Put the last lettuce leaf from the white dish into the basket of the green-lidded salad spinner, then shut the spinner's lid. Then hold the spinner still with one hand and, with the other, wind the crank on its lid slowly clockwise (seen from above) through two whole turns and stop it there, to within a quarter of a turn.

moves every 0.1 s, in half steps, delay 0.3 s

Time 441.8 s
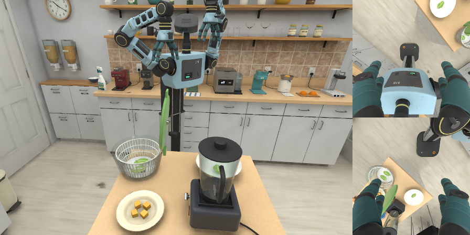C524 R487529503500600501576500565112t519434631i519566631m481566631r481434631e427504539 L548507543500600500424500435112t519566631i519434631m481434631r481566631e574485607

R500498504 L500500504
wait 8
R501500503t500501500i500499500m500499500r500501500
R504504500497494497500t500512500i500488500m500488500r500512500
R508510497495488491500
R513516495492480488500t500511500i500489500m500489500r500511500
R514520493489474485500t500510499i500490499m500490499r500510499
R517524490488470482500t500511498i500490500m500490500r500510500
R520528489488466478500t500511493i500489495m500489495r500511495
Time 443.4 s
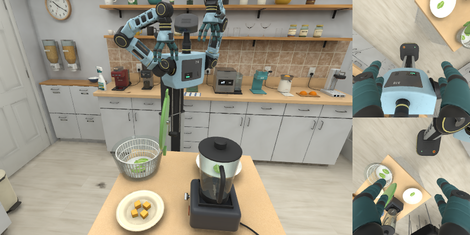C524 R488531502504600498572498569093t519446631i519555632m481555632r481445632e425507537 L549507543500600500424500435112t519566631i519434631m481434631r481566631e574485607

R521528487486464477500t500515486i500489489m500489489r500511489
R521530487486462477500t500515484i500485484m500485484r500515484
R520528489486462477500t500507496i500491497m500491497r500509497
R520528489486462477500t500507498i500483495m500483495r500517495
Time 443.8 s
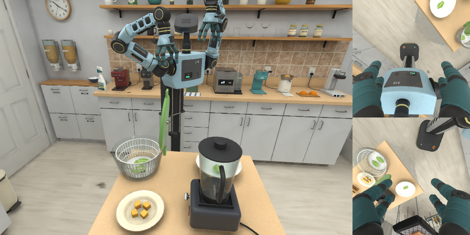C524 R492536499517598493556496582066t519460625i519542628m481542628r481458628e421515532 L548507543500600500424500435112t519566631i519434631m481434631r481566631e574485607

R520528489484462476500t500502497i500495494m500495494r500505494
R521528487484464476500i500500494m500500494r500500494
R521528487486464477500t500500496i500502494m500502494r500498494
R521528487486464477500t500504497i500496497m500496497r500504497
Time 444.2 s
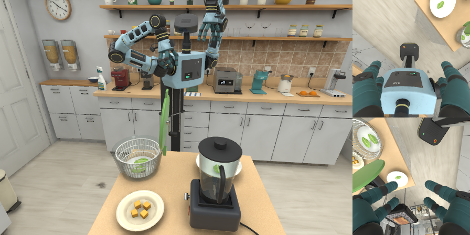C524 R496542496535593490532498595039t519472616i519527618m481527618r481473618e417528526 L548507543500600500424500435112t519566631i519434631m481434631r481566631e574485607

R523530486485462479500t500512494i500483493m500483493r500517493
R525530482484460481500t500499500i500500499m500500499r500500499
R531534478485460483500
R534536475486460488500
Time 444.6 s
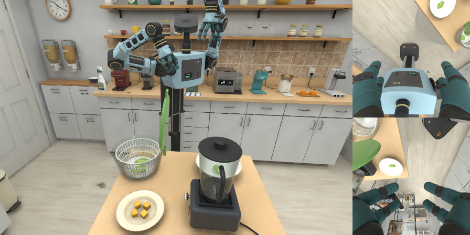C524 R500546493548587492513502599033t519476612i519525613m481525613r481475613e414536527 L548507543500600500424500435112t519566631i519434631m481434631r481566631e574485607

R540538471484458491500i500505500m500505500r500495500
R546538467485458494500
R552540463486458498500
R557542461484458502500
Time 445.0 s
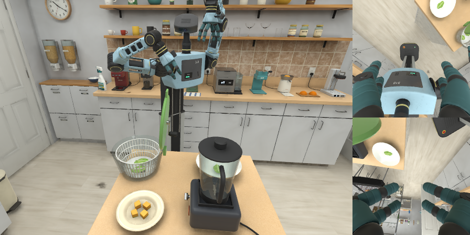C524 R507554488557582499484512598041t519471613i519528613m481528613r481472613e415539524 L548507543500600500424500435112t519566631i519434631m481434631r481566631e574485607

R561540458484458508500
R563540457482460512500
R566540456482462517500
R568538456483464521500
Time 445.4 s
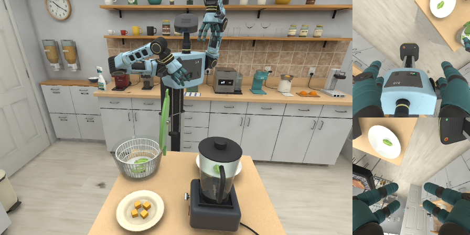C524 R515560481556583507462519591041t519471613i519529613m481529613r481471613e422543511 L548507543500600500424500435112t519566631i519434631m481434631r481566631e574485607

R568538456481466525500
R568536456480466527500
R568536456480468527500e618524445
R567534458482468529500e618510455
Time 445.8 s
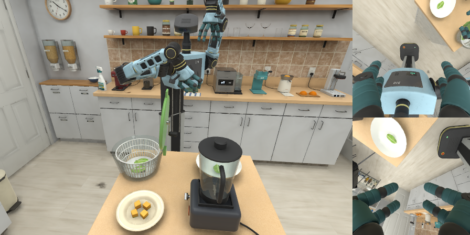C524 R526567473544589511439521577041t519471613i519529613m481529613r481471613e439552494 L548507543500600500424500435112t519566631i519434631m481434631r481566631e574485607

R567536458482470529500
R566538456482470529500
R565544453480468527500e597486484
R564548450480466527500e594480491
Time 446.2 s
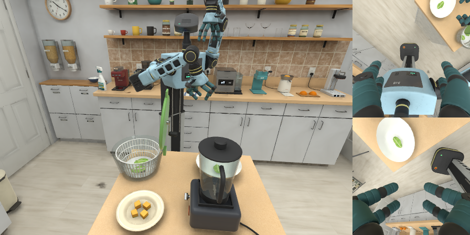C524 R538574464526596509422516560041t519471613i519529613m481529613r481471613e460555485 L549507543500600500424500435112t519566631i519434631m481434631r481566631e574485607

R561556447481466525500
R558564444484464524500
R553578440485462520500
R544588436489462515500
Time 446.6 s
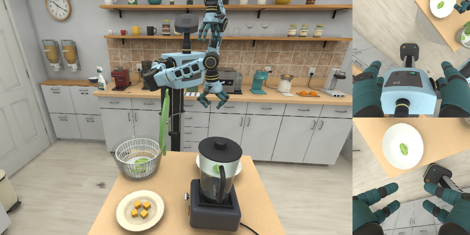C524 R549583455509600503409507541041t519471613i519529613m481529613r481471613e478553483 L549507543500600500424500435112t519566631i519434631m481434631r481566631e574485607

R529594440492464510500
R515592448496470505500
R502582458500476500500
R494568467502484496500
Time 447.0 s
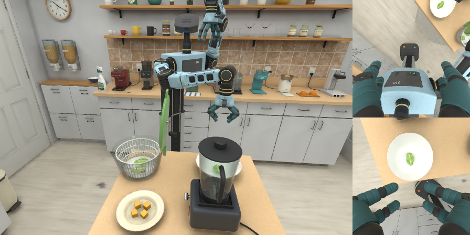C524 R557597443499600499402499518041t519471613i519529613m481529613r481471613e493554485 L549507543500600500424500435112t519566631i519434631m481434631r481566631e574485607

R491550479502490494500
R494534489502494496500
R497518497501496498500
hold
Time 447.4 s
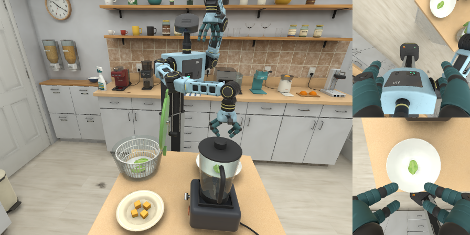C524 R557610436499600500400499506041t519471613i519529613m481529613r481471613e499557487 L548507543500600500424500435112t519566631i519434631m481434631r481566631e574485607

hold
hold
hold
hold
